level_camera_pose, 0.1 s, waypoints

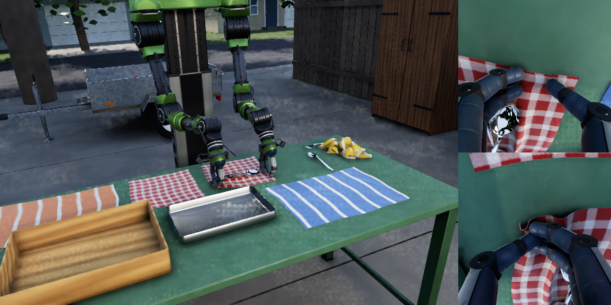R -74 657 1249, -1 100 2, -38 -2 92, 0, tips 0 -2 141, 12 3 144, -12 3 144. L 137 656 1330, 0 100 0, 38 0 -92, 26, tips 0 22 145, 12 -21 146, -12 -21 146. Base. Camera 673, -2 39 92, 100 5 0
R481664562499600502462498592000t500500500i500500500m500500500 L534664582500600500538500408026t500500500i500500500m500500500 B500500500

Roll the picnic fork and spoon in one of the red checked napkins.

R481664562499600502463498593000t500511494i500491496m500491496 L534665583500600501538501408027t500499501i500501501m500500501
